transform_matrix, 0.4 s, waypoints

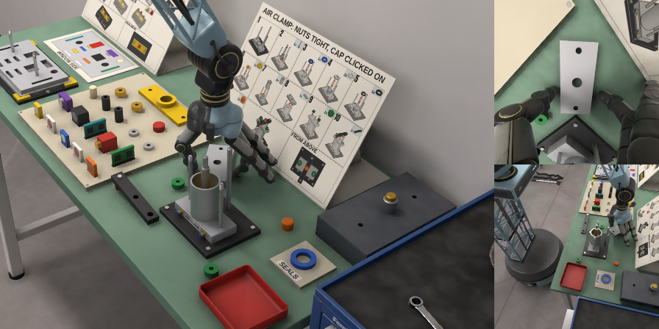R 734 -69 24, 5 4 -100, 71 -70 0, 74, tips 0 -50 176, 30 118 163, 0 48 178, -30 121 160. Base. Camera -7 -1116 981, 50 63 -60, 80 -60 4
matrix: 0.702 0.711 0.049 0.734 0.710 -0.703 0.043 -0.069 0.065 0.005 -0.998 0.024; gripper: 0.074; thumb: 0.000 -0.050 0.176; index: 0.030 0.118 0.163; middle: 0.000 0.048 0.178; ring: -0.030 0.121 0.160
base: 0.000 0.000 0.000

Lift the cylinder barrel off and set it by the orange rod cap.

matrix: 0.554 0.832 0.034 0.728 0.831 -0.555 0.041 -0.076 0.053 0.005 -0.999 0.099; gripper: 0.013; thumb: 0.000 -0.023 0.170; index: 0.030 0.115 0.165; middle: 0.000 0.010 0.168; ring: -0.030 0.116 0.163
